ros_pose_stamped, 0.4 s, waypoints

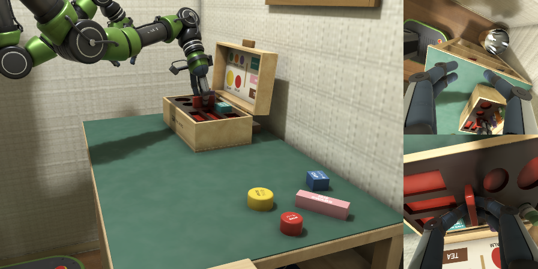R 649 -23 106, 19 5 -98, 3 100 6, 5, tips 0 -9 144, 12 12 146, -12 14 146. L 458 283 191, 0 -1 -100, 96 29 0, 45, tips 0 32 145, 12 -31 146, -12 -31 146. Base. Camera 263 -1071 397, 32 88 -34, 94 -34 0
right_pose: {position: {x: 0.6490, y: -0.0232, z: 0.1056}, orientation: {x: 0.018, y: 0.995, z: 0.028, w: 0.096}}
right_gripper: {position: 0.0054}
right_thumb: {thumb_x: 0.0000, thumb_y: -0.0094, thumb_z: 0.1438}
right_index: {index_x: 0.0115, index_y: 0.0123, index_z: 0.1457}
right_middle: {middle_x: -0.0115, middle_y: 0.0138, middle_z: 0.1462}
left_pose: {position: {x: 0.4581, y: 0.2828, z: 0.1915}, orientation: {x: 0.594, y: 0.804, z: -0.002, w: 0.003}}
left_gripper: {position: 0.0453}
left_thumb: {thumb_x: 0.0000, thumb_y: 0.0319, thumb_z: 0.1452}
left_index: {index_x: 0.0115, index_y: -0.0305, index_z: 0.1465}
left_middle: {middle_x: -0.0115, middle_y: -0.0305, middle_z: 0.1464}
base: {forward: 0.0000, left: 0.0000, turn_left: 0.000}

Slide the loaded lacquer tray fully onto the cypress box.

right_pose: {position: {x: 0.6520, y: -0.0632, z: 0.1065}, orientation: {x: 0.028, y: 0.995, z: 0.022, w: 0.094}}
right_gripper: {position: 0.0000}
right_thumb: {thumb_x: 0.0000, thumb_y: 0.0174, thumb_z: 0.1278}
right_index: {index_x: 0.0115, index_y: -0.0118, index_z: 0.1338}
right_middle: {middle_x: -0.0115, middle_y: -0.0128, middle_z: 0.1329}
left_pose: {position: {x: 0.4580, y: 0.2825, z: 0.1916}, orientation: {x: 0.594, y: 0.804, z: -0.001, w: 0.003}}
left_thumb: {thumb_x: 0.0000, thumb_y: 0.0320, thumb_z: 0.1452}
left_index: {index_x: 0.0115, index_y: -0.0306, index_z: 0.1464}
left_middle: {middle_x: -0.0115, middle_y: -0.0306, middle_z: 0.1463}
base: {forward: 0.0000, left: 0.0001, turn_left: 0.000}
